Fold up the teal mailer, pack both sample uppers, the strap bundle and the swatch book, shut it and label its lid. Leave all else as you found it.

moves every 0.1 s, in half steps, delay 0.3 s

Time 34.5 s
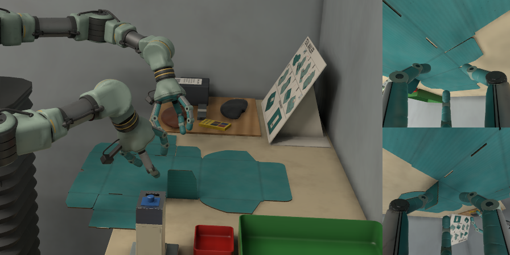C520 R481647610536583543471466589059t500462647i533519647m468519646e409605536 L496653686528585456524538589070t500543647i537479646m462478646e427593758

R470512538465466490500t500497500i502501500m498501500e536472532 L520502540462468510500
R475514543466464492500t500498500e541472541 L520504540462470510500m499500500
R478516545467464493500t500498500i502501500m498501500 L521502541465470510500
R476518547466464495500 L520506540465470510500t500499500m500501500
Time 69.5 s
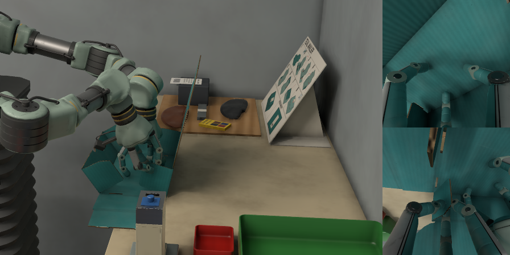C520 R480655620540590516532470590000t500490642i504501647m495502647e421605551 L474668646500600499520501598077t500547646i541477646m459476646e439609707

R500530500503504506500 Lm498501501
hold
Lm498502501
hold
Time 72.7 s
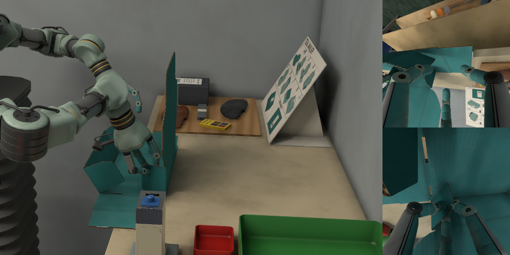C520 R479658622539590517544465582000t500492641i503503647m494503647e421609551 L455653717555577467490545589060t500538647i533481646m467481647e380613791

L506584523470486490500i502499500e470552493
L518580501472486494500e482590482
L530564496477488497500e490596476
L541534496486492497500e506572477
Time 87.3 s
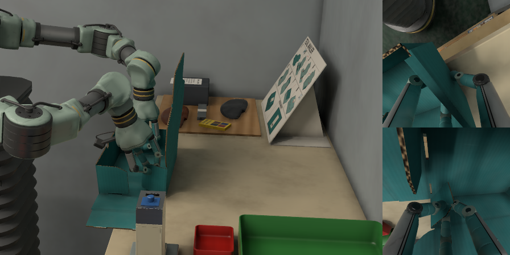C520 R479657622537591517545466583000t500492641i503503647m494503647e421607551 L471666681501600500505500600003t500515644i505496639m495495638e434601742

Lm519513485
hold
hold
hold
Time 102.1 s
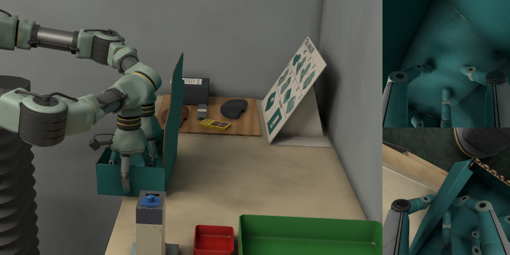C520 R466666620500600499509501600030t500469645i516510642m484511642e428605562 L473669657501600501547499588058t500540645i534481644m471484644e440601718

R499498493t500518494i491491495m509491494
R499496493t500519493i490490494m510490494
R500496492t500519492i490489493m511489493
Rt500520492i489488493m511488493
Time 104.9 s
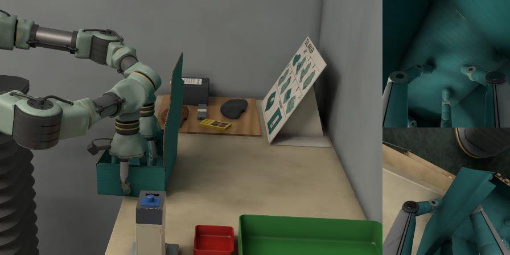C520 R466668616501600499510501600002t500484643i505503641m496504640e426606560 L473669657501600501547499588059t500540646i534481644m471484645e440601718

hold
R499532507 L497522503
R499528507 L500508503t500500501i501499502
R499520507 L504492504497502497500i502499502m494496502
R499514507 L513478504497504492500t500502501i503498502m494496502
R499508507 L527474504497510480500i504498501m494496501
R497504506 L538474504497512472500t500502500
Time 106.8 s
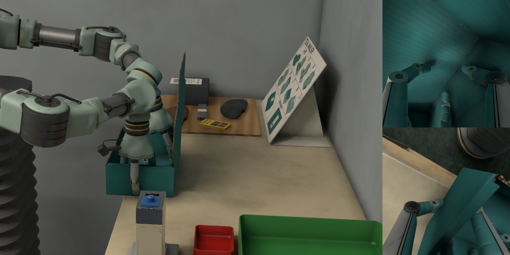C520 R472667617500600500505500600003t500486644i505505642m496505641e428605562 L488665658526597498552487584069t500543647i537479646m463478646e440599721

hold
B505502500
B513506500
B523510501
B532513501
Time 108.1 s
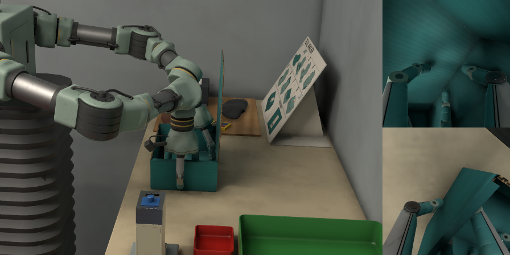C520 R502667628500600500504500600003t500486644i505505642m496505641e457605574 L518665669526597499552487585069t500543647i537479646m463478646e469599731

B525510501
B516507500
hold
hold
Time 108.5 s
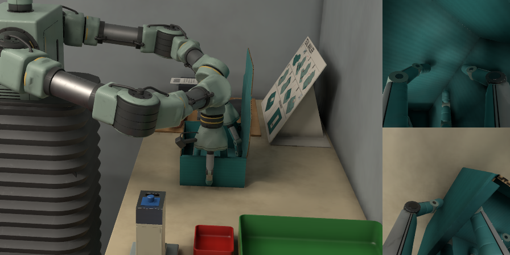C520 R520667635500600500504500600003t500485644i505505642m496505641e474605580 L535665677526597499552487585069t500543647i537479646m463478646e486599739

hold
hold
hold
hold
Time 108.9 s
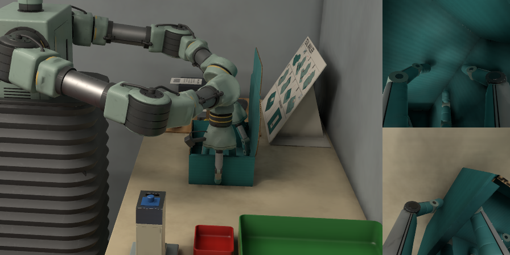C520 R523667637500600500504500600003t500486644i505505642m495505641e479605582 L539665678526597499551487585069t500543647i537479646m463478646e490598740

hold
hold
R497496500 L487490501
Rt500518490i483489486m516488487 L476480504500500503500
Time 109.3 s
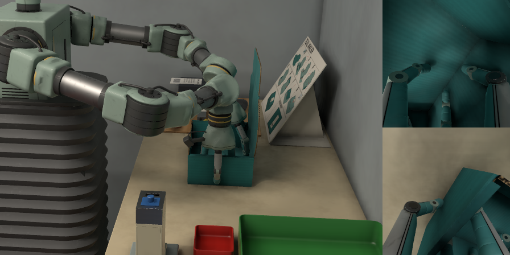C520 R523667637500600500504500600003t500486644i505505642m496505641e478605582 L539665678526597499551487585069t500543647i537479646m463478646e490599740

Rt500506497i494496496m506496496 L459452513500500508500
R499494501t500499500i501500500m499500500 L446426520500500517500
R499492501t500498500i501501500m498501500 L438400529502500521500
R499486501t500497500i502501500m498501500 L432394534502502524500
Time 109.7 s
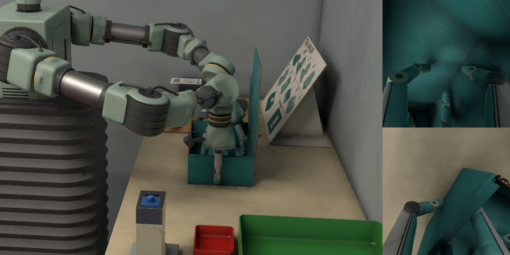C520 R523667636500600500504500600003t500485644i505505642m495505641e479605582 L537663678525597499552488585069t500543647i537479646m463478646e490598741

R496464501t500497500i503501500m497501500 L428408553503506523500
R496438504t500491501i511505502m489505502 L421434571503514520500t500503500i503498500m497499500
R496410504t500490501i513506503m486506503 L414460592503522514500
R494396506t500495501i511505503m488505503 L410476605501526510500t500504500i503498500m496498500
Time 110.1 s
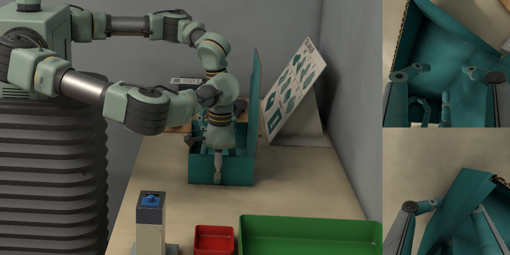C520 R523666637500600500504500600010t500482645i508507642m493507642e479604582 L527648683514599499553493584069t500543647i537479646m463478646e490588747

R494398503500494500500t500499501i507503502m493503503 L409486609501528507500t500504500i503498500m496498500
R493410499501486499500t500500501i504502501m496502502 L409490612501530507500t500504500i503498500m497498500
R491436489503474497500i503501501m497501501 L409492609503530508500t500505500i504497500m496497500
R491458480504464496500t500498501i503501501m497501501 L409490609503530508500
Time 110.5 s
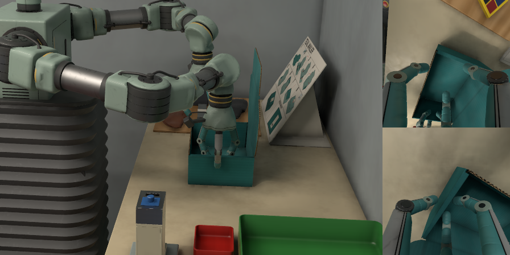C520 R523652637500600500503500600033t500473646i520512645m480512645e479597581 L513641697507600499563496577076t500546647i540477646m460477646e485582761

R491474475504456496500t500498500m498501500 L410490608501530507500t500505500i505497500m495497500
R491482475504452496500t500498500i502501500m498501500 L416492608501532507500m497498500
R491484475506452494500t500498500i502501500 L434496609501536504500t500506500i505497500m495497500
R490484476506452494500t500498500i502501500m498501500 L455498608501540504500t500503500i503499500m497498500
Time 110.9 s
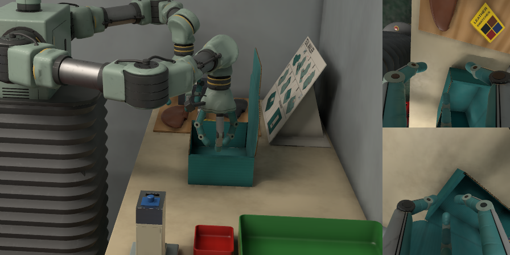C520 R522642635502600501488499599039t500472647i524514647m476514647e479588579 L497640716503600499576498565086t500551647i544474646m456474646e474581780

R490484473506452494500i502501500 L478500608501544501500t500506500i505497500m495497500
R490484473504452496500t500498500i502501500m498501500 L491504606501546501500t500503500i503499500m497499500
R490484473503452494500 L499508606503548500500t500506500i506497500m494497500
R491484475504452493500t500498500i502501500m498501500 L500516605503548500500t500502500i502499500m498499500
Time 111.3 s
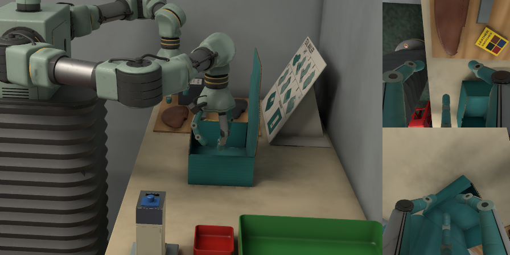C520 R521640631504600505461497592044t500470647i526515647m474515646e476586573 L487640734500600499588500548096t500557647i549472646m451472646e459580797

R490482476503452492500 L503534599501546499500t500506500i506497500m494497500
R491482475503452492500t500498500i502501500m498501500 L502550589500542500500t500502500i502499500m498499500
R490482473503452492500 L500548568500530500500t500507500i506496500m494496500
R490484473504452490500t500498500i502501500m498501500 L500534542500520500500t500502500i502499500m498499500
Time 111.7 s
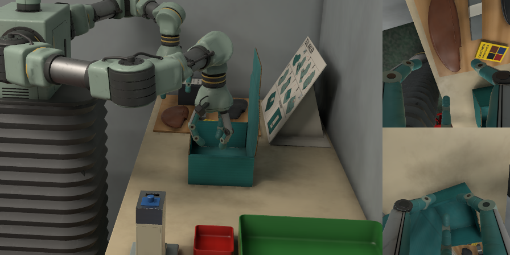C520 R520637627505599509437497577048t500468647i528516647m472516647e473585568 L486642752500600500597500522107t500562647i553469646m447469647e445580807

R490484473504452490500 L500516520501510499500t500507500i506496500m494496500
R490484473503452489500t500498500i502501500m498501500
R490484473501452490500 Lt500504500
R490484473501452490500t500498500i502501500m498501500
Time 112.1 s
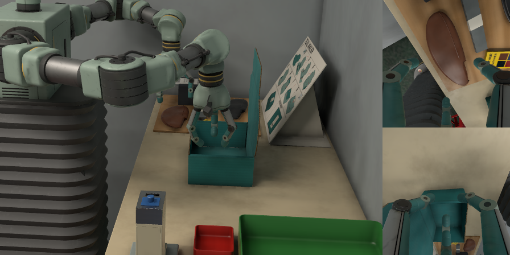C520 R518635623508599512418499557052t500466647i530517647m471517647e469583563 L487649763500600499600500505118t500567647i558467647m442467647e436584811

R491484475501452490500t500498500
R491484475503452489500t500498500i502501500m498501500
R490484473501454487500t500498500
R490484473501454487500t500498500i502501500m498501500
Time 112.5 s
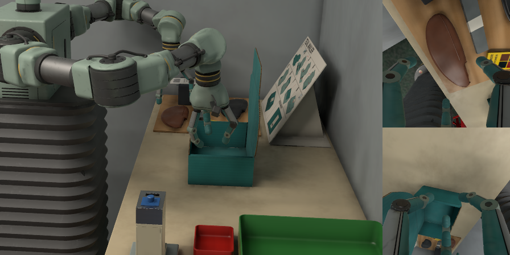C520 R517632619510598516405504532056t500464647i532518647m469518647e465582558 L487650764500600500600500504127t500572647i562464647m438464647e435584812

R490482473500454486500
R490484473500454486500t500498500i502502500m498501500
R491484475500452486500m498501500
R490484476500452486500t500498500i502501500m498501500
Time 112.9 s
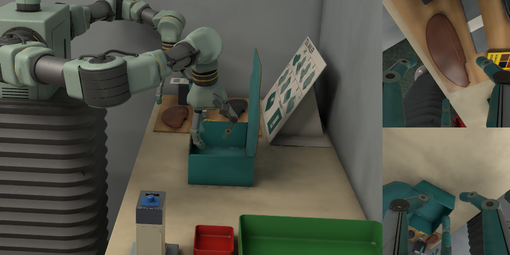C520 R516630615512597520401511505061t500461647i533519647m467519647e461581554 L487650764500600500600500504127t500572647i562464647m438464647e435584812

R491482475500452486500m498501500
R490482476500456486500t500497500i502501500m498502500
R491486477500462489500t500498500
R491490483500470492500
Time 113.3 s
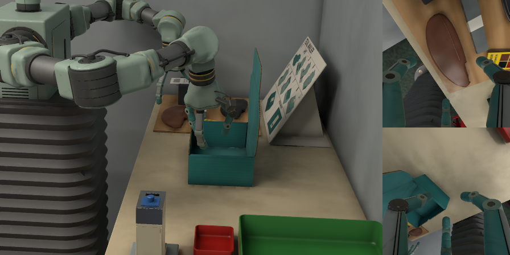C520 R515628611514596523404519478065t500459647i535520647m465520647e456580550 L487650763500600500600500504127t500572647i562464647m438464647e435584812

R494492489500482494500m499500500
hold
R499496499
hold
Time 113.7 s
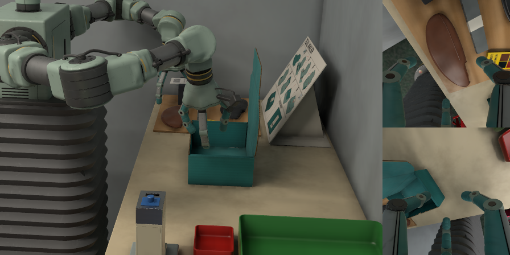C520 R514626608514595526413525458069t500457647i537521647m464522647e453579547 L487650763500600500600500504127t500572647i562464647m438464647e435584812

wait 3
R494498497
hold
hold
R496496499
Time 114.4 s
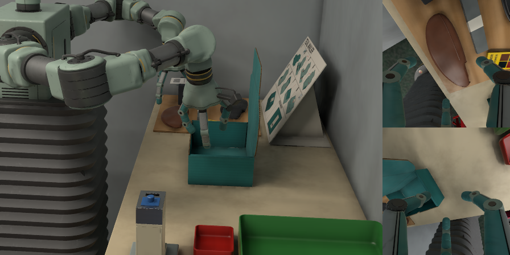C520 R514625607515595527414526456069t500457647i537521647m463521647e452579547 L487650763500600500600500504127t500572647i562464647m438464647e435584812

hold
hold
R497498500
L497504500
L499516499
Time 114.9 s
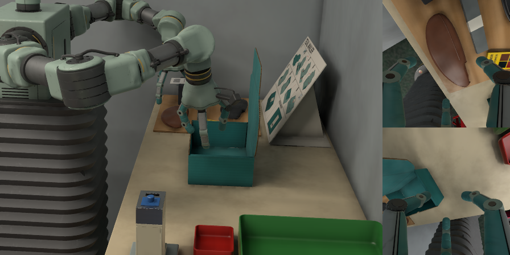C520 R514625607515595527414525456069t500457647i537521647m463521647e452579546 L487650763500600500600500504127t500572647i562464647m438464647e435584812

L500534500
L501554501
L501566501
L501568501
L500558500e516516493
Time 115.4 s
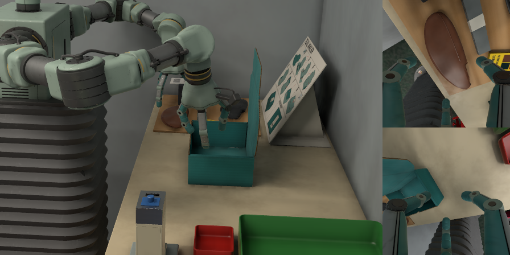C520 R514625607515595527414526456069t500457647i537521647m463521647e452579546 L487654763500600500600500504127t500572647i562464647m438464647e436585812

L499546499e511512494
L499532499e510508496
L499520499e511504494
L500512500e506506497
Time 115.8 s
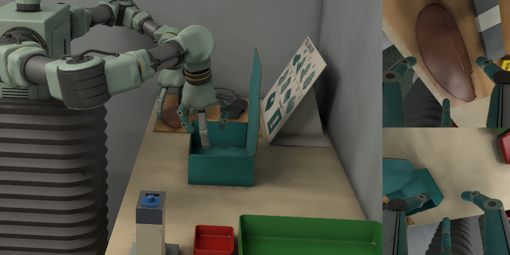C520 R514625607515595527414525456069t500457647i537521647m463521647e452579546 L487665764500600500600500504127t500572647i562464647m438464647e437589811

Lt500496500i497503500m502502500e504504499
Lt500494500i495504500m504503500
Lm504504500
L496508501i493505501m505504500
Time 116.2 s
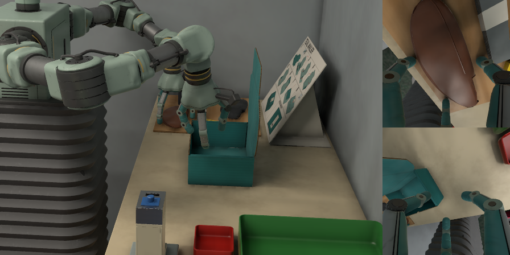C520 R513625607515595527414526456069t500457647i537521647m463521647e452579546 L488667763500600500600500504128t500572647i563463646m438463647e438589810

Li492505502m506505501
Lm507505501
Lt500500501
Lm507505501
Lm507505501
Lm508504501
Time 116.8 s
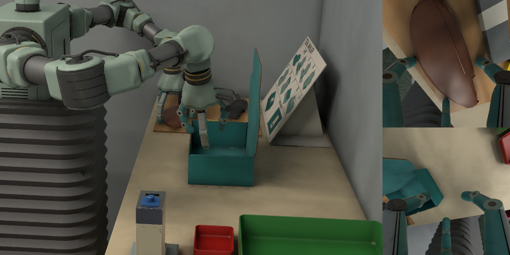C520 R513625607515595527414526456069t500457647i537521647m463521647e452579546 L488668763500600500600500504125t500570646i562464645m440465645e438589810

Li497501501m508504501
hold
Lm508504501
hold
Lm507505501
Lm507505501
Lm507505501
Lt500496500i493503502m507504502
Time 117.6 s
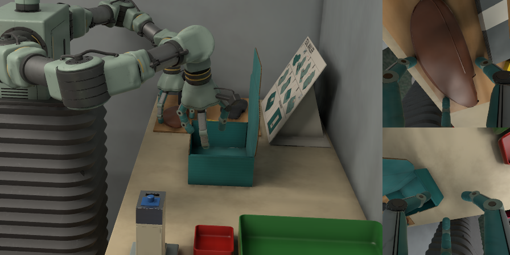C520 R513625607515595527414526456069t500457647i537521647m463521647e452579546 L488667763500600500600500504121t500570647i562465645m445468645e438589810

Lt500486501i481510502m518511501
Lt500477501i469517501m530517498
Lt500474500i464521499m534520496
Li471517498m524515496
Lt500474498i472518495m523517494
L497506503t500472497i474518495m522518493
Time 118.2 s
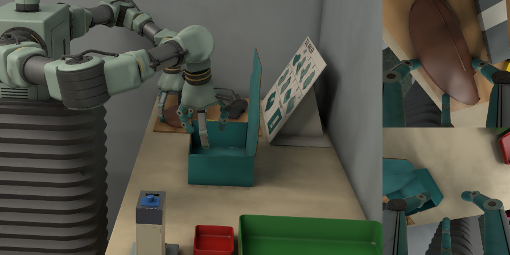C520 R513625607515595527414526456069t500457647i537521647m463521647e452579546 L488667763500600500600500504099t500563647i552469647m458473646e438589810

L497498503
L496482501
L496464501
L497440500
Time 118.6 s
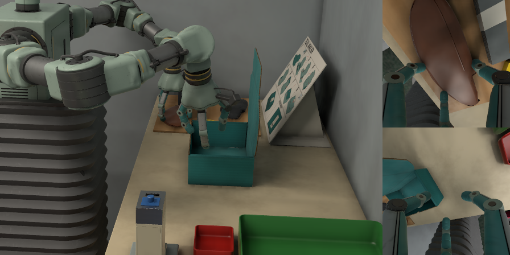C520 R514625607515595527414526456069t500457647i537521647m463521647e452579546 L488667763500600501600500504089t500561647i543471647m465473646e439589810

L497426500
L497428497
L499442499
L499462499
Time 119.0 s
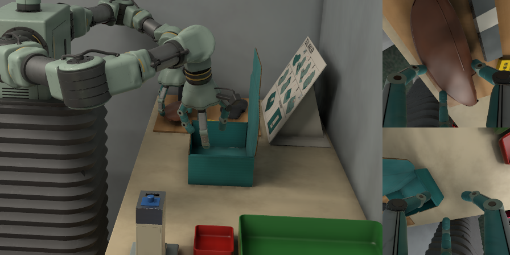C520 R514625607515595527414525456069t500457647i537521647m463521647e452579546 L488661764500600500600500504086t500561646i539471647m466472646e437588811

hold
hold
hold
hold
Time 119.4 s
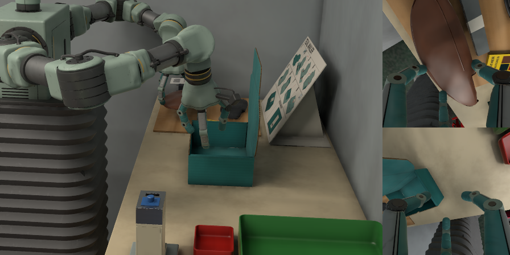C520 R514625607515595527414526456069t500457647i537521647m463521647e451579546 L488653764500600500600500504086t500561646i539471647m466472646e436585811

L506484483
L514470466500498500500
L529450439
L542442418
L558448402500498500500
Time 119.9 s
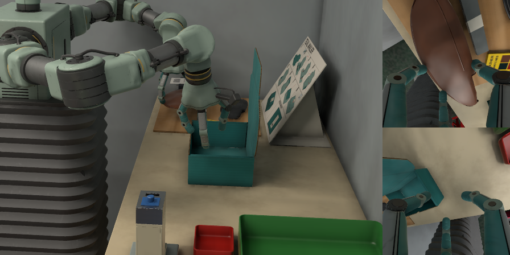C520 R514625607515595527414525456069t500457647i537521647m463521647e452579546 L488651763500600500600500504086t500561646i539471647m466472646e436584811

L569464394500496500500e609470422
L576478392e608480413
L580486391500496500500e606486405
L579490389e600490396
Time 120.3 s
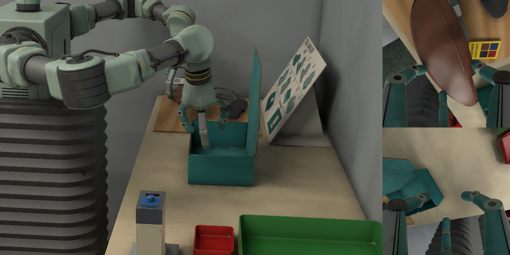C520 R514625607515595527414525456069t500457647i537521647m463521647e452579546 L496643749500600500600500506086t500561646i539471647m466472646e448581805

L573490387499496499500e591496394
L556494381
L538496374500498497500
L519500370501498499500
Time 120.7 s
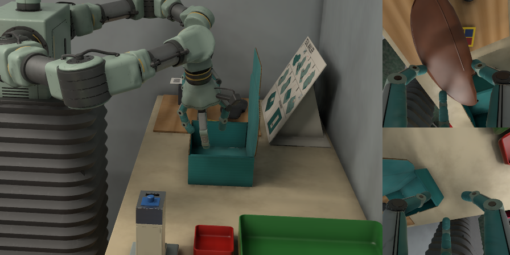C520 R514625607515595527414525456069t500457647i537521647m463521647e451579546 L510641731499600500600501508086t500561646i538471647m466472646e466577790

L509500366
L505500364499498499500
L505502364499498499500
L505504364
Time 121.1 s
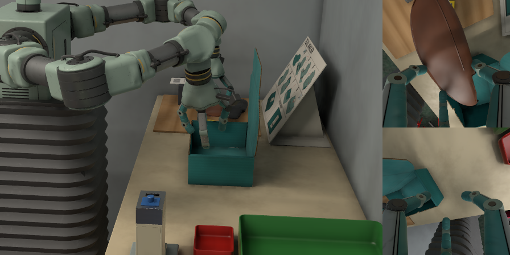C520 R514625607515595527414525456069t500457647i537521647m463521647e451579546 L517641710500600500600500509086t500561646i538471647m466472646e479577772

L505504364
L505510373
L504520388499498499500
L502546421
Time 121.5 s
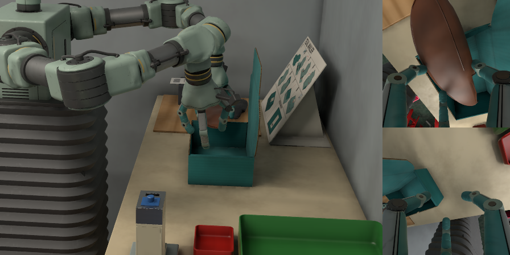C520 R514625607515595527414526456069t500457647i537521647m463521647e451579546 L519642687500600500599500510086t500561646i538471647m467472646e487578753

L504572453
R499496504500498500500 L504592482
L504600496
L501590501
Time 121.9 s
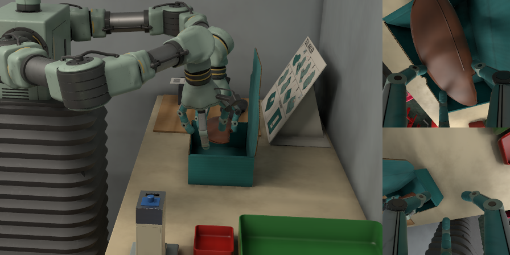C520 R514625607515595527414526456069t500457647i537521647m463521647e451579546 L520647669500600500599500511086t500561646i538471647m467472646e491581735

L499574501
L499550501
L499532501t500474498i481518494m520519493
L499516501t500483500i490513498m511513498
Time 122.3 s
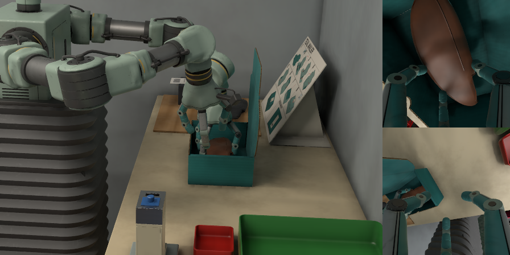C520 R514625607514595527414525456069t500457647i537521647m463521647e452579546 L521663668500600500599500511086t500561646i538471647m467472646e491591731

Lt500500502i509502501m490501503
Lt500508500i522494500m474492501
Lt500510500i524490500m470490500
Lt500510499i525490498m470488497
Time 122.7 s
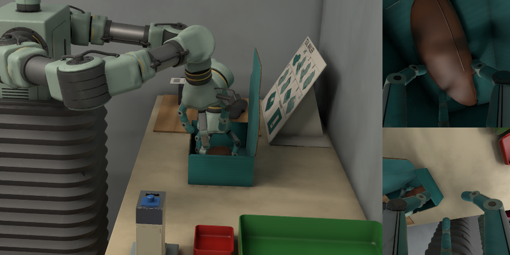C520 R514625607514595527414526456069t500457647i537521647m463521647e451579546 L521668667500600500599500511086t500561646i539471647m467471646e491596730

Lt500505499i517494496m477493495
L496502504t500501500i512497497m493499499
Lm502503501
Li497502501m507503502
